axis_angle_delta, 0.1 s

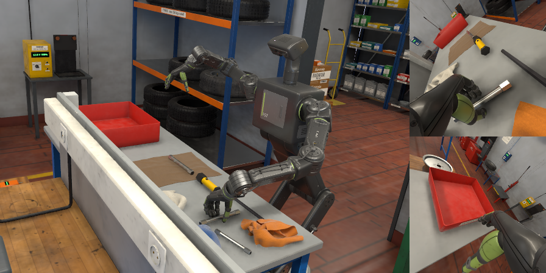R 325 -509 1135, 1 0 -100, 65 -76 0, 96, tips 15 -12 123, 21 106 124, 4 106 125, -13 107 122, -28 104 102. L 555 278 865, 0 0 -100, -3 100 0, 31, tips 15 -24 125, 21 -70 126, 4 -70 125, -13 -71 122, -28 -72 109. Base. Camera 1355 1311 1670, -52 -77 -36, -84 53 8

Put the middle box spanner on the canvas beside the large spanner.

right position: 0.0 0.0 0.0
left position: 0.0 0.0 0.0; gripper: 1.9; thumb: 0.0 -0.7 0.0; index: 0.0 0.7 0.0; middle: 0.0 0.5 0.0; ring: 0.0 0.5 0.0; little: 0.0 0.5 0.0
